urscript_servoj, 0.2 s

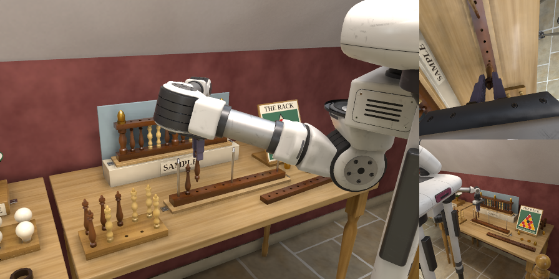R joints -36 104 95 100 77 82 50, 738 -127 172, 0 0 -100, -92 39 0, 16. Torso joints 632. Base. Camera 81 684 635, 56 -74 -36, -79 -61 3
servoj([-0.6250, 1.8114, 1.6648, 1.7512, 1.3520, 1.4371, 0.8708])
rq_move(219)
set_torso([0.632])
set_base([0.000, 0.000, 0.0000])

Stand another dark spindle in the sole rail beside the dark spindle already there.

servoj([-0.6216, 1.7843, 1.6972, 1.7593, 1.3870, 1.4060, 0.8619])
rq_move(254)
